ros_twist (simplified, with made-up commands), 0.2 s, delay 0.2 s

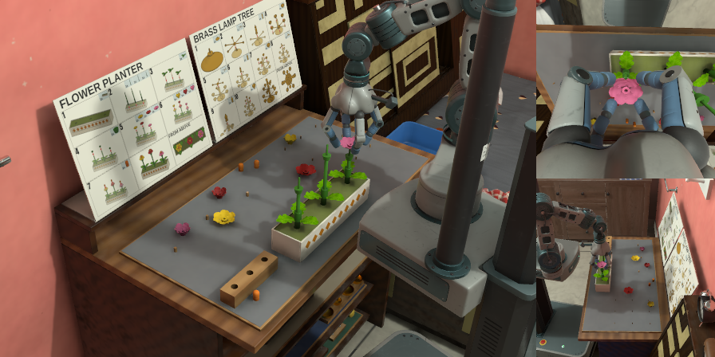R 359 -13 195, 0 0 -100, 53 85 0, 51, tips 0 -35 157, 36 0 157, 0 36 157, -35 0 157. Camera -588 1130 1089, 61 -56 -57, -67 -74 1

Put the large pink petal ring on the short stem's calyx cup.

twist: {linear: {x: 0.002, y: 0.001, z: -0.030}, angular: {x: 0.00, y: 0.00, z: 0.00}}
gripper: {position: 0.036}
thumb: {thumb_x: 0.000, thumb_y: 0.000, thumb_z: 0.000}
index: {index_x: 0.000, index_y: 0.000, index_z: 0.000}
middle: {middle_x: 0.000, middle_y: 0.000, middle_z: 0.000}
ring: {ring_x: 0.000, ring_y: 0.000, ring_z: 0.000}
